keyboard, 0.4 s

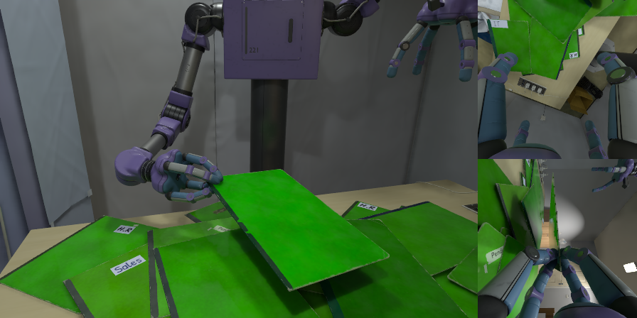R -59 303 709, 92 -1 -40, -29 -70 -65, 1, tips 0 -10 177, 10 1 178, 0 11 178, -10 -1 178. L 495 40 794, 0 100 0, -100 0 7, 195, tips 0 110 179, 110 0 179, 0 -110 179, -110 0 179. Camera 1200, 0 32 95, 100 0 0

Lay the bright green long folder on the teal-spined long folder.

R> d80 f6 s44 q9 x1
